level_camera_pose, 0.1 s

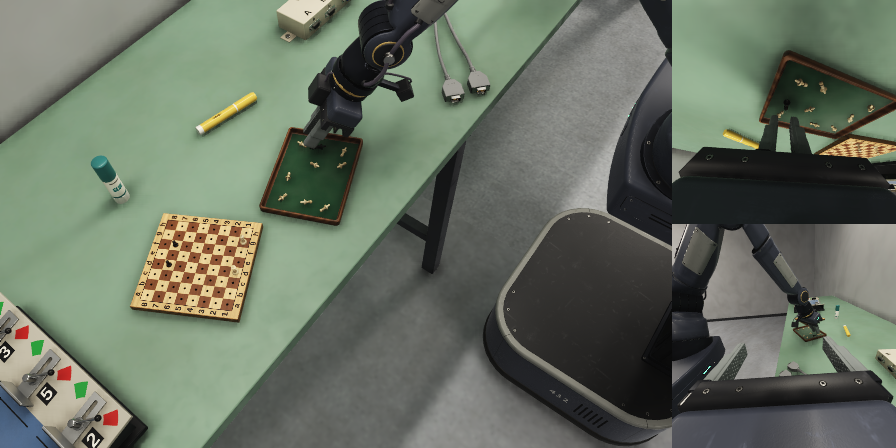R 284 540 884, -54 7 -84, -84 2 55, 110. L -76 716 615, -51 86 -2, 4 0 -100, 16. Camera 755, -4 85 53, 100 5 0
R571635471446507416416502555110 L481679404449586498504500400016

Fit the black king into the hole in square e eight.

L481681404449586498504500400012
